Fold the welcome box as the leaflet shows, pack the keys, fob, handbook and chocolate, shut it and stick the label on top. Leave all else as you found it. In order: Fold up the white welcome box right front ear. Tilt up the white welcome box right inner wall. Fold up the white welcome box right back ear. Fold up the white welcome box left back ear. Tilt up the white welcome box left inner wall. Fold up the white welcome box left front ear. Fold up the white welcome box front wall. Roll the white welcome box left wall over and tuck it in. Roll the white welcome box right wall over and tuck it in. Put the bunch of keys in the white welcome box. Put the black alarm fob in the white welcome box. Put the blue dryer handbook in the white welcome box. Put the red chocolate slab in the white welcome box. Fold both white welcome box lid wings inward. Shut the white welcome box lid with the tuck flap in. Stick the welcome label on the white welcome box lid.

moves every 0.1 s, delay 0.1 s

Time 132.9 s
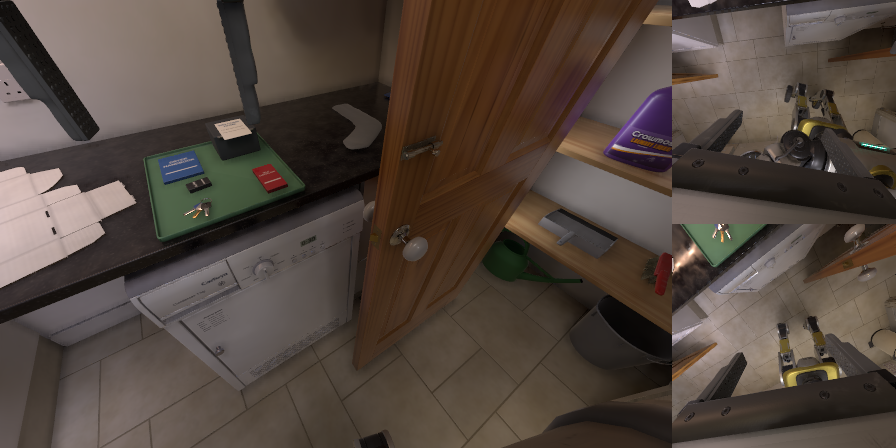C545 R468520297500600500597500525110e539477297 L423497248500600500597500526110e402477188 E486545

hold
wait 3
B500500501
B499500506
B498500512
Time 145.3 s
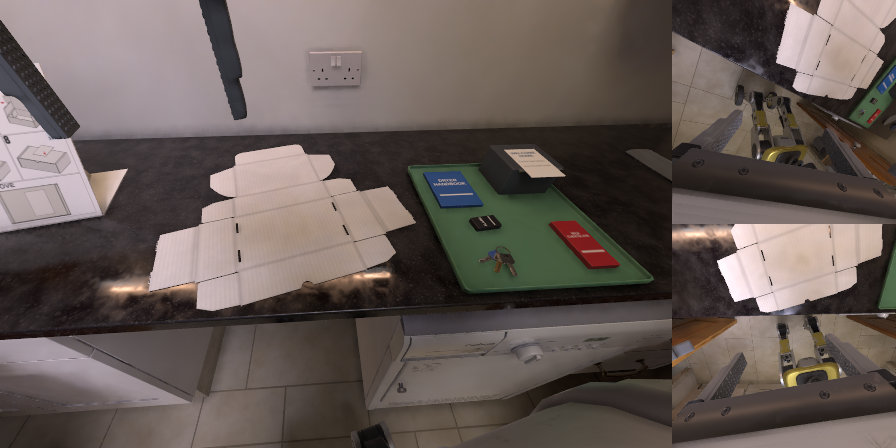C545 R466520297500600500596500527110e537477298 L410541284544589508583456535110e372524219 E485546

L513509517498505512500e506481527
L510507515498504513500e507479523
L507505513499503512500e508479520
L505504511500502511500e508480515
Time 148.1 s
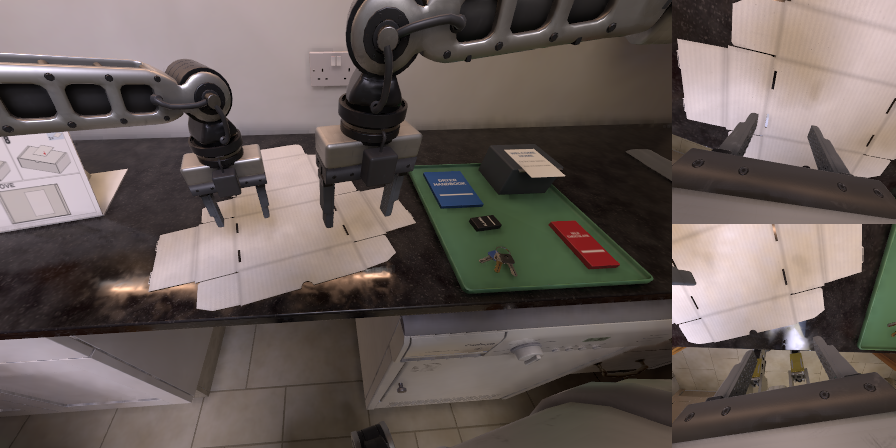C546 R508563316496600499595504531079e581499310 L457581332499600500595501531070e410512280 E485546

R527537517 L508535506
R523539518500499500496 L502525502
R514542520 L499517500
R507540520e498516506 L500514500
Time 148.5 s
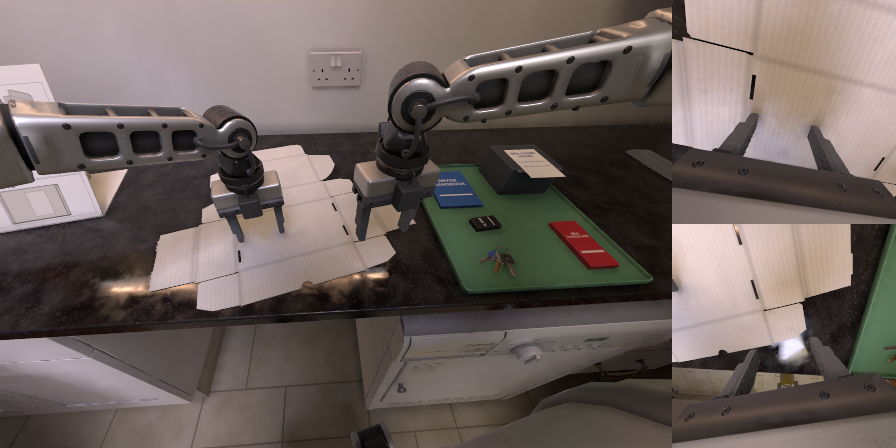C545 R520579323495600498595505532070e591509309 L461595336500600500595500532070e415520284 E485546

R503526513500500501500e496508504
Re499504501 L500510500
R500501502
hold
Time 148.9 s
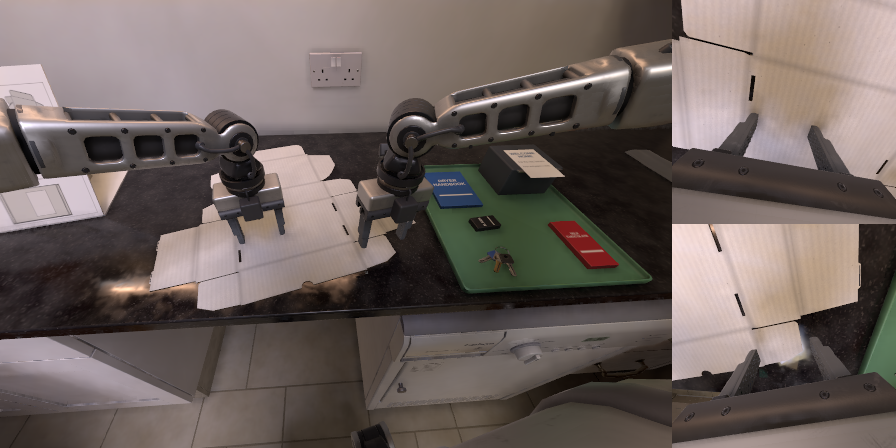C545 R522591329494600498594506533070e591514311 L461597336500600500595500532070e415521285 E485546

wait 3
R499500502
R499500503
hold
hold
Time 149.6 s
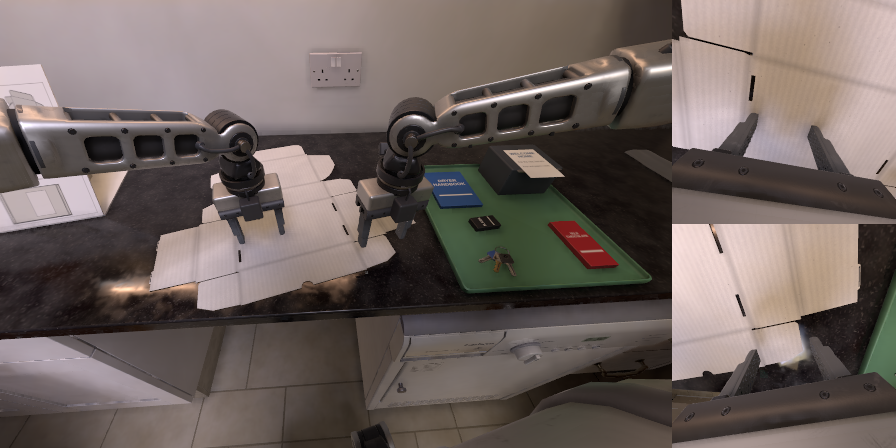C545 R522590329494600498594506532070e591514311 L461597336500600500595500532070e415521285 E485546

hold
R497511500
R495521500
R496519500
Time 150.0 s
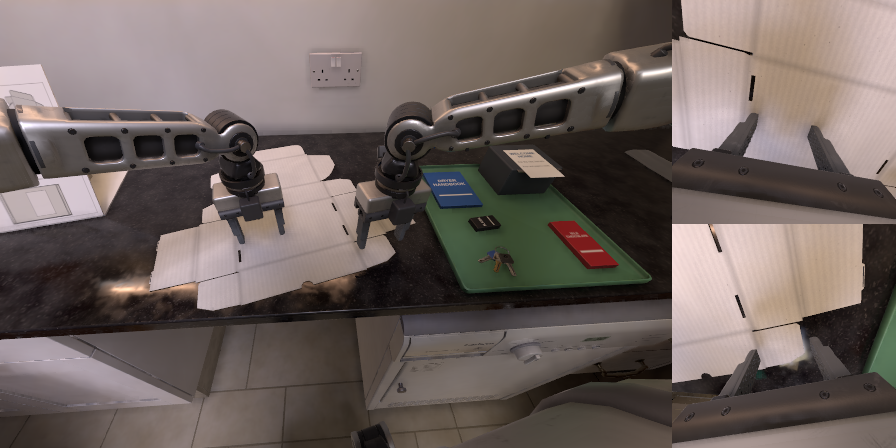C545 R521592329494600498594506533070e590515311 L461597336500600500595500532070e415521285 E485546

R497511500
R495505499
R493502499
R492496499
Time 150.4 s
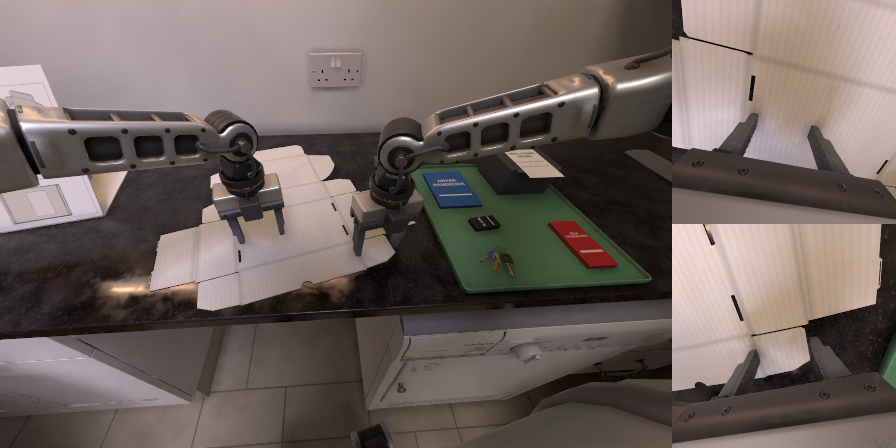C545 R520597329495600499594505532071e588517313 L461597336500600500595500532070e415521285 E485546

R494489499499500502500
R492480498499500504500
R488474497498500506500e505490495
R481473495498499507500e500488497
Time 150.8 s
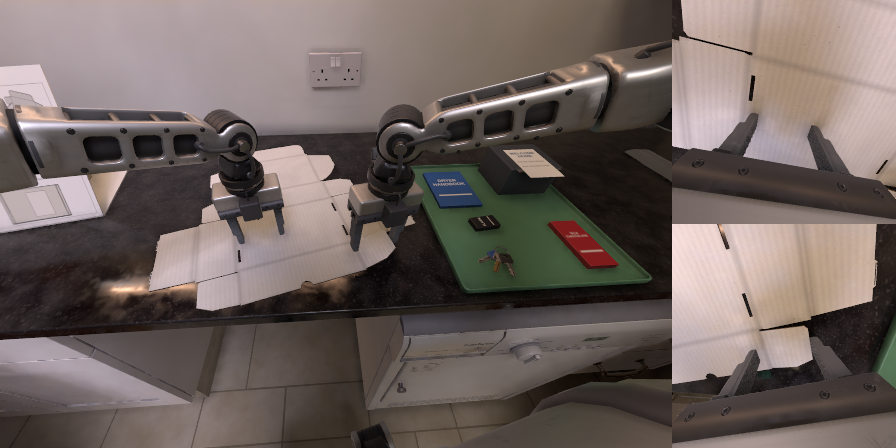C545 R518591328493600498594507532071e588515313 L461597336500600500595500532070e415521285 E485546

R475474493498499506500
R469479491498499506500
R466487490497500507479
R467497490497500509500
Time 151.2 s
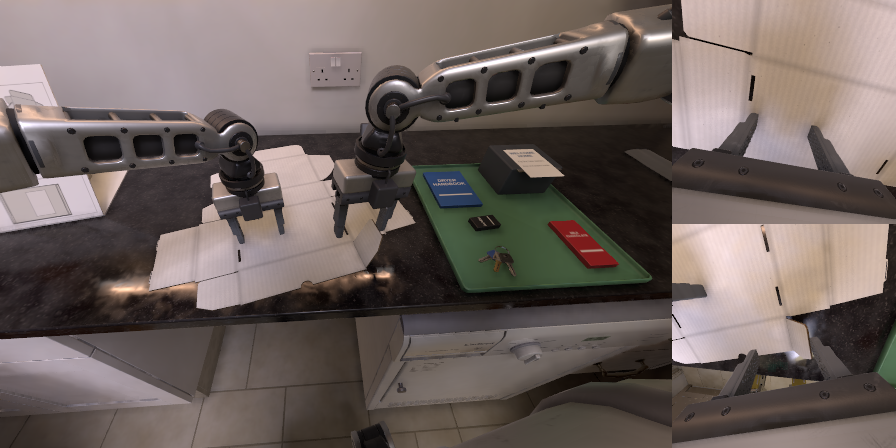C545 R509579325487599496594513532070e585510313 L461597336500600501595500532070e415521285 E485546

R470509491496499510465
R478523494496499511500
R484531496497500510500
R490535498497500508500e500519504
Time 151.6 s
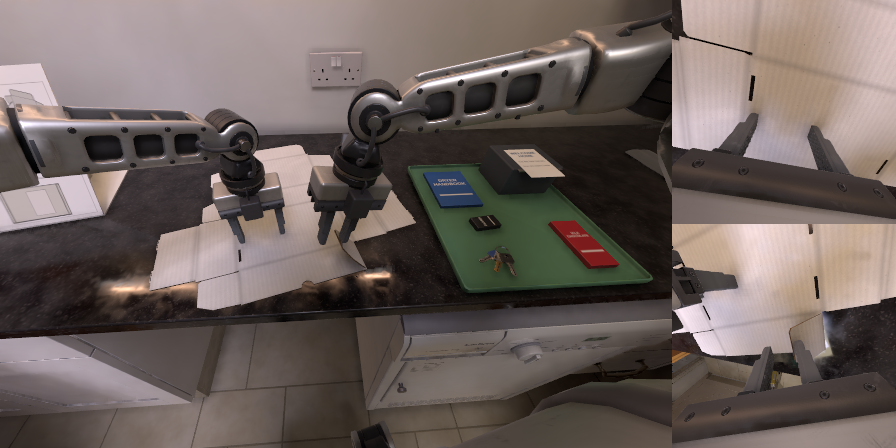C545 R498584321474596491591527532030e581513315 L461596336500600500595500532070e415521285 E485546

R492530499498500506500
R496519500
R500504501
R508485504500500497500
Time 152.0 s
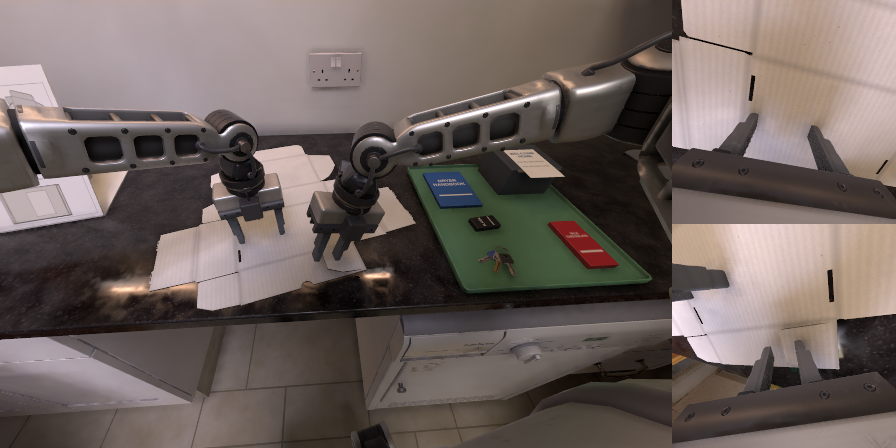C545 R495593320468594490589534531030e581520317 L461597336500600501595500532070e415521285 E485546

R518465507502500493500
R527456510504500490500
R533462513504500488520
R537475524502500490500e513485489
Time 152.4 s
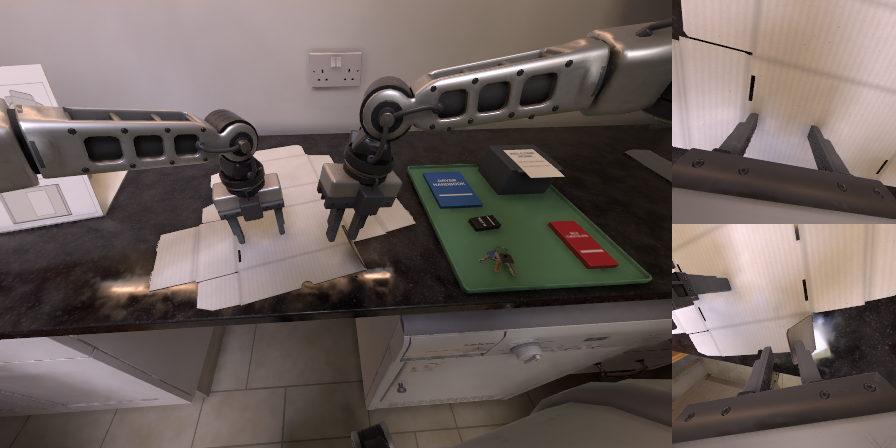C545 R502581323476597493591525532030e584513314 L461597336500600500595500532070e415521285 E485546

R540488536501500493531e515495490
R540499542501500496500e515503492
R538506543501500496500
R533516543501500496500
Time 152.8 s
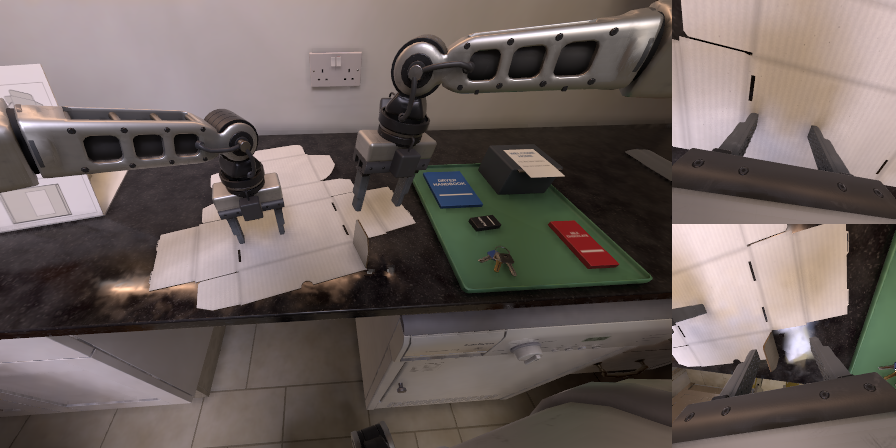C545 R520575338487599496594514532070e591510310 L461597336500600500595500532070e415521285 E485546

R527525542501500496500
R521534541502500496500
R515537537502500496500
R508526523
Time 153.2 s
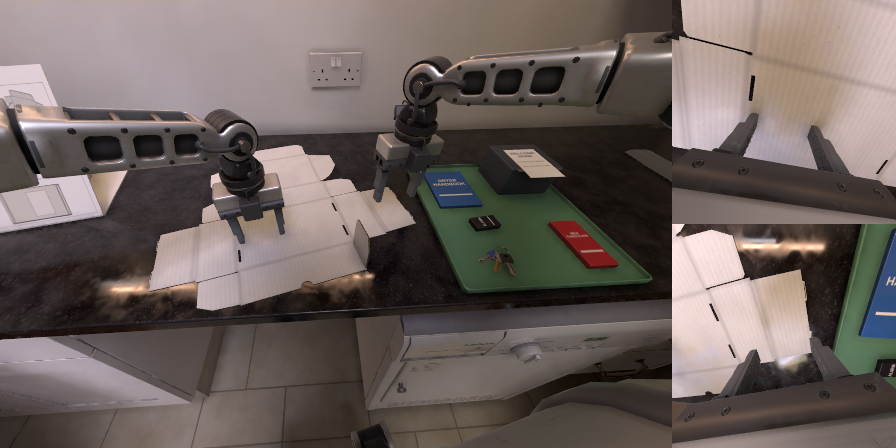C545 R531586355493600497594508533070e590516311 L461597336500600500595500532070e415521285 E485546

R502510509
hold
hold
hold
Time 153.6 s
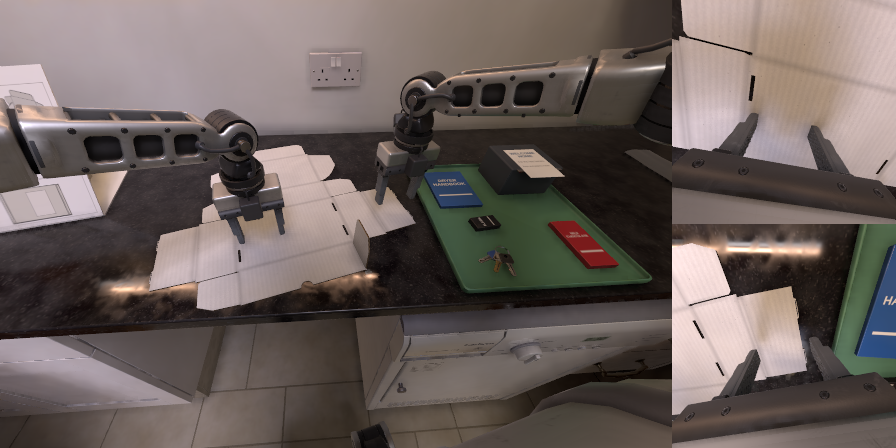C545 R533590359494600498594506533070e588519313 L461597336500600500595500532070e415521285 E485546

hold
hold
R500502501
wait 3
R498512500
R496521499
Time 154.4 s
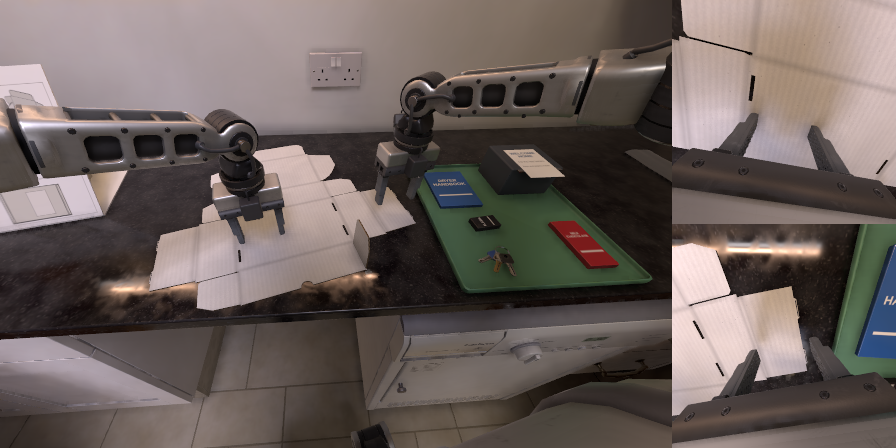C545 R533590359494600498594506533070e588519313 L461597336500600500595500532070e415521285 E485546

R496519500
R496511500
R494505500e495497502
R492503498e495496502
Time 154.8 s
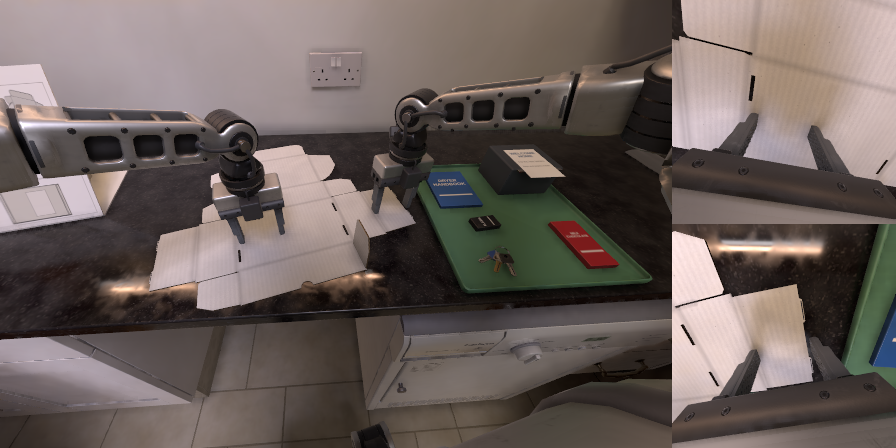C545 R531596358494600498594506533070e587521314 L461597336500600500595500532070e415521285 E485546

R492499498
R495493499
R493485498499500503500
R490480497498500504500
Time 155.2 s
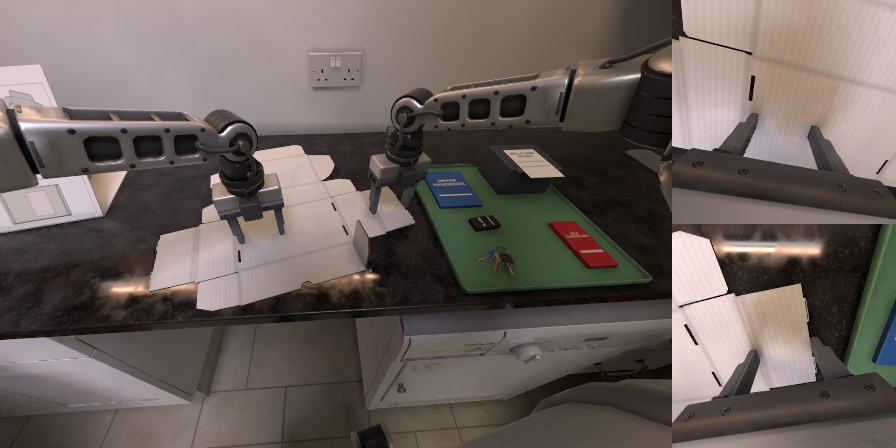C545 R530596358495600499594505533071e585520315 L461597336500600500595500532070e415521285 E485546

R485476495498500505500
R479474493497499506500
R471476491497499507500
R463481488497500507500
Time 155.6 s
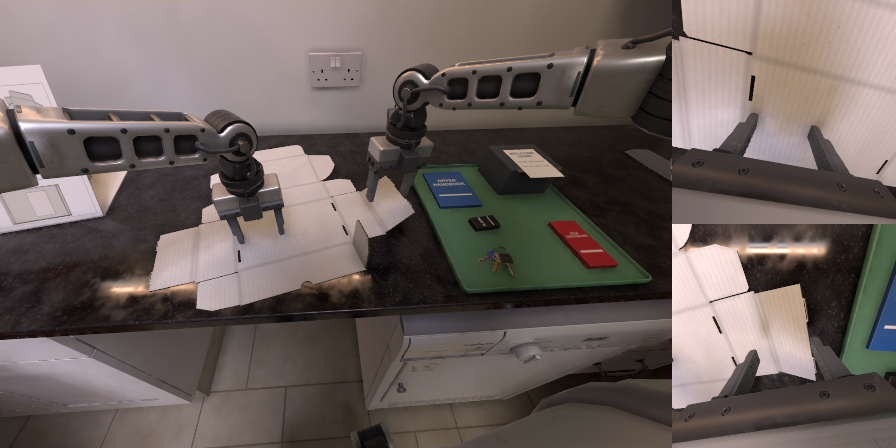C545 R526585357491600497594509532071e586516314 L461597336500600500595500532070e415521285 E485546

R456490486497500508500
R457499486497499507500
R479492493498499502500e489494503
R500480504500500497500e494486499
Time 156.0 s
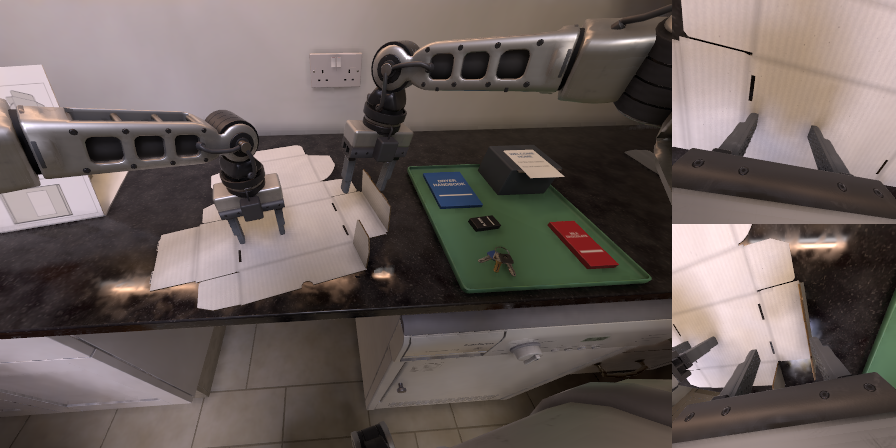C545 R511578352483598495593517532070e580514316 L461597336500600501595500532070e415521285 E485546

R501482523502500496500e485491503
R492495538501500497500e469501510
R487504546500500497500e458508513
R487506546501500497500e454511512
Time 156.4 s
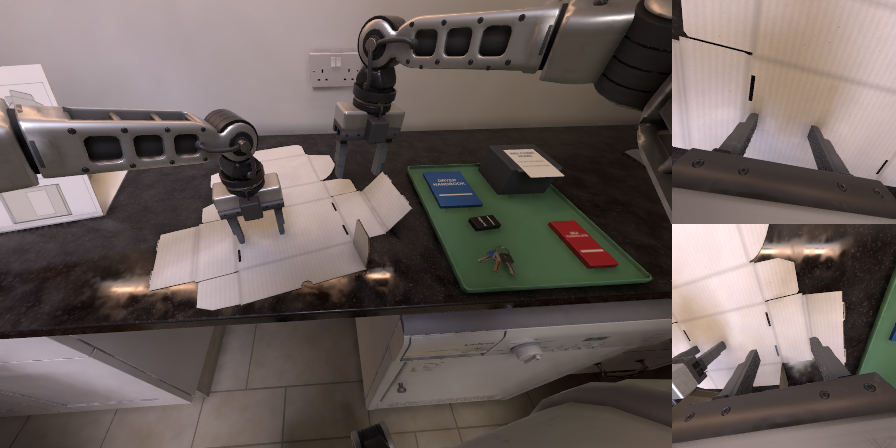C545 R510572357488599496594513532070e572511318 L461597336500600501595500532070e415521285 E485546

R488516541501500497500e454517509
R490528534501500498500e457522507
R495540522502500497500
R498545512502500497500
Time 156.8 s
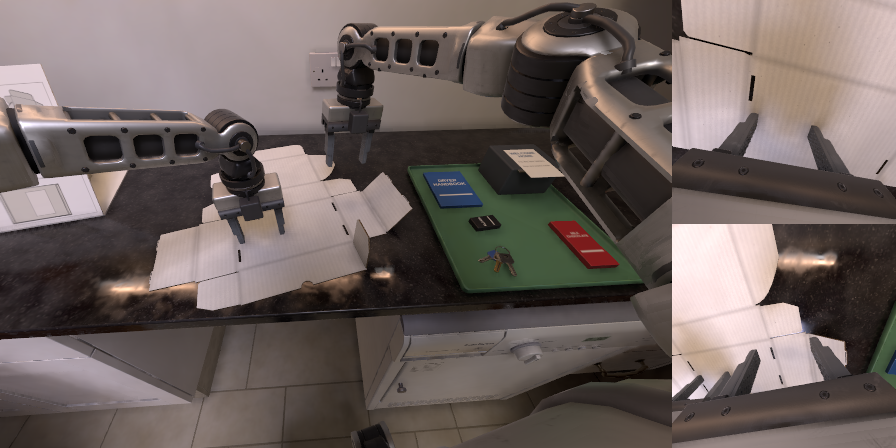C545 R505578376492600496594509532070e553518322 L461597336500600500595500532070e415521285 E485546

R498540505
R497531501
R497519500
R496511500
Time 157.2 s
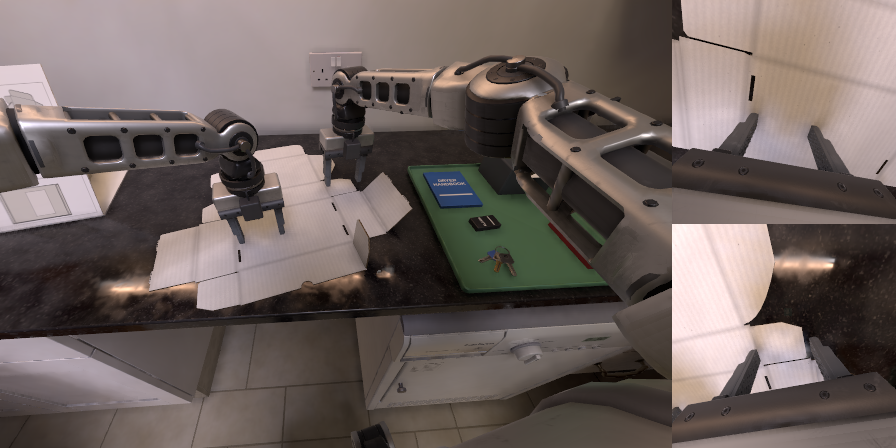C545 R504594378495600498594506532070e548527322 L461597336500600500595500532070e415521285 E485546

R494505500
R493502499
R493497499
R494489499499499502500
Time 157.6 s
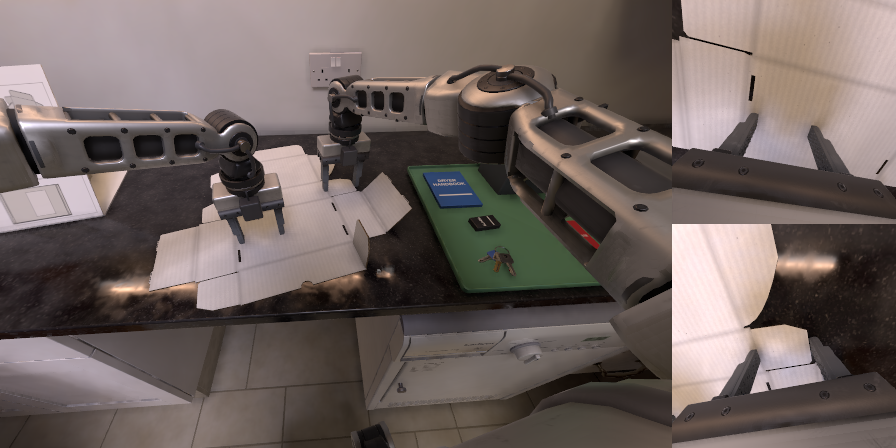C545 R502597378495600499595505532070e546528322 L461597336500600500595500532070e415521285 E485546

R491480498498499504500
R487475496498500506500
R481473494498500506500
R475475492498500506500
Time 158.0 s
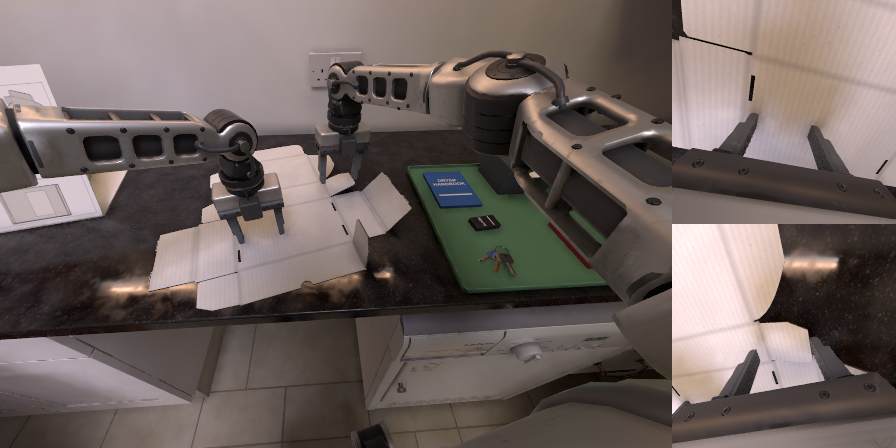C545 R500589378492600498594508532071e547525322 L461597336500600500595500533070e415521285 E485546

R469480490497499506500
R465487489497499506480
R466498489497500508500
R470510490496500509475
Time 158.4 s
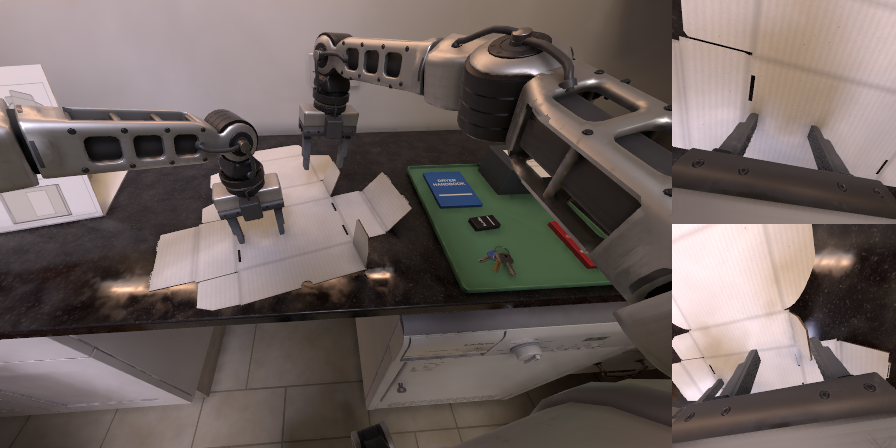C545 R492579375486599496594514532069e543521321 L461597336500600501595500533070e415521285 E485546

R478523493496500510500
R484531496496500510500
R491537498497500508500
R492532499498500506500
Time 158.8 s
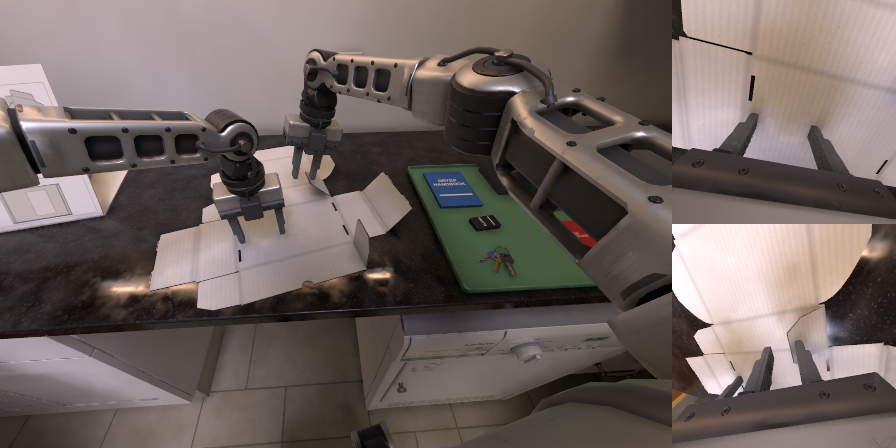C545 R480586371473596491591529531030e542527322 L461597336500600501595500532070e415521285 E485546

R495520499
R500504501500500500500
R508486504501500496500
R517466507502500493500
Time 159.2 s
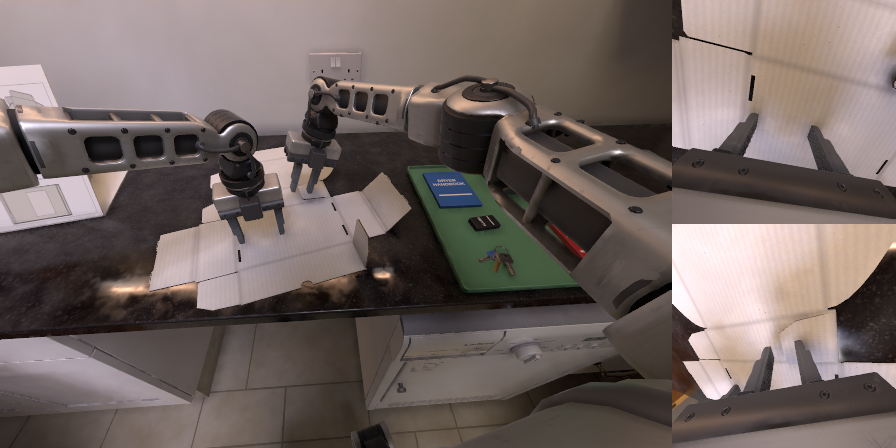C545 R478593370468594490589534531030e542532322 L461597336500600501595500533070e415521285 E485546

R527456510503500490500
R530461510503501488510
R518476500500507492500e508476498
R504489489497514497511e511483500 L500508500
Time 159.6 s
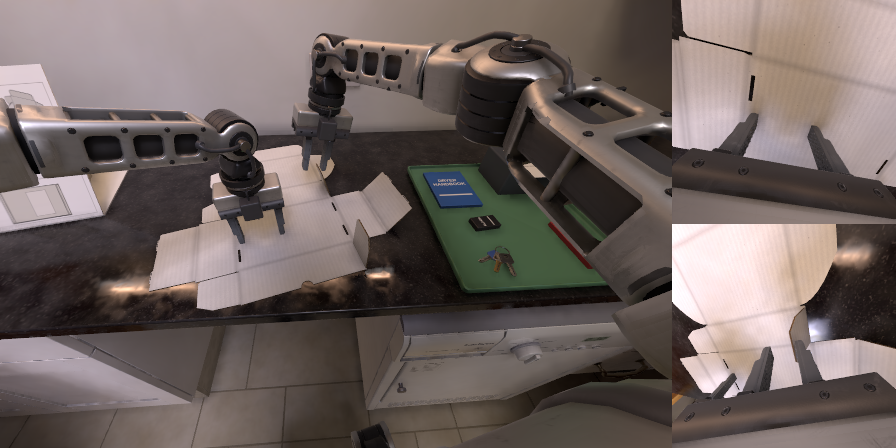C545 R488577373481598494593520531041e545521322 L461597336500600500595500533070e415521285 E485546

R497495484495518499500 L497500502
R495495483495519500510 L493490504
R495495482495519500500 L489482506501500499500
R496494481495519500511 L488478506
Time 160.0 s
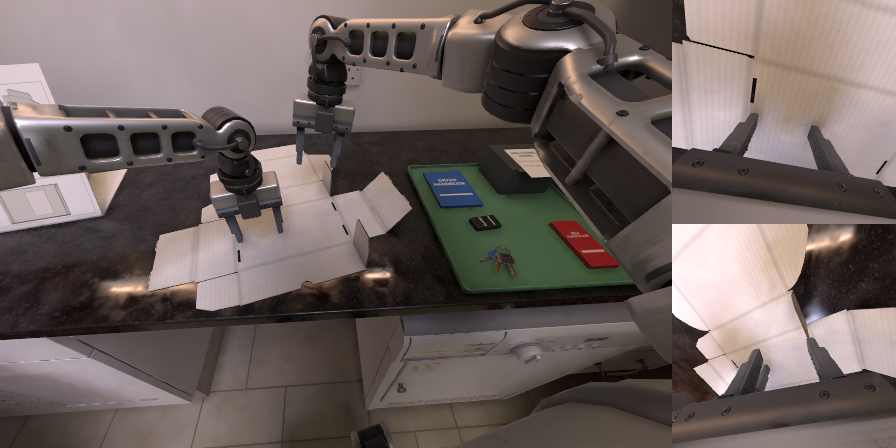C546 R489573367482598493598518507062e550515320 L460595336500600500595500532070e415520284 E485546

R496494482495519500500 L485481508500500499500
R495495482494518500510 L483485510500500499500
R495496482494518500500 L481490511
R495498481495519500511 L479493512501500499500
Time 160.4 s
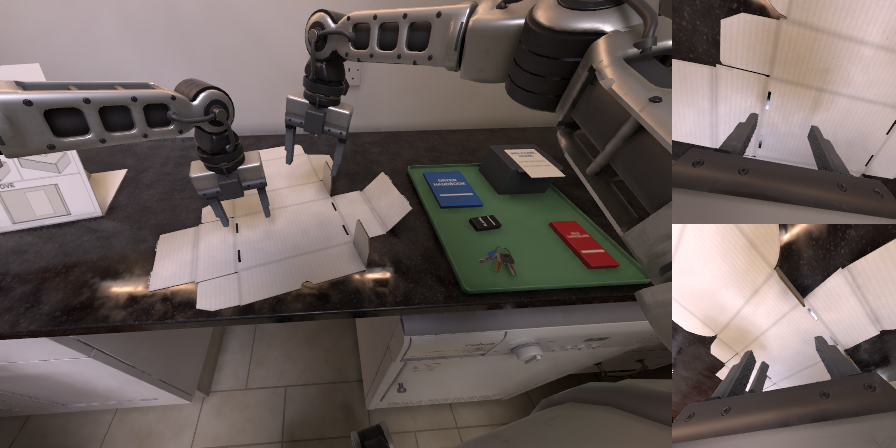C545 R487571359480598491596518479083e555512320 L454587340502600501595498532070e412518282 E485546

R496501482495519500500 L478498512
R496505482495519500506 L478502512500500499500
R496510484495518500500 L479505512
R497513487495518500500 L479507512500500499500
